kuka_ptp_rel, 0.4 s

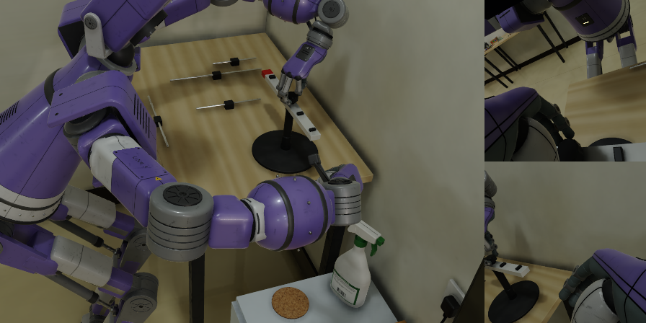R joints -31 114 57 91 157 -51 -17, 532 -206 193, -34 66 -67, 89 46 0, 39, tips 15 20 125, 21 74 126, 4 74 125, -12 75 122. L joints 143 28 -111 66 145 -95 -105, 535 121 186, 0 1 -100, 76 65 1, 35, tips 14 -21 125, 24 -71 126, 6 -71 125, -10 -43 56. Torso joints 273. Base. Camera 227 -1075 997, 12 75 -65, 99 -12 5

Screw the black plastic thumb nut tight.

R: PTP_REL {A1 -0.43, A2 0.10, A3 0.00, A4 -0.18, A5 0.17, A6 0.10, A7 -0.36}
R: GRIP(39.5)
L: PTP_REL {A1 3.92, A2 16.25, A3 0.06, A4 23.60, A5 -9.98, A6 31.35, A7 45.99}
L: GRIP(34.9)
L: SET_thumb({thumb_x 0.9, thumb_y -1.1, thumb_z 0.0})
L: SET_index({index_x -1.0, index_y 0.3, index_z 0.0})
L: SET_ring({ring_x 0.1, ring_y 1.2, ring_z 5.8})
SET_torso({t1 2.0})
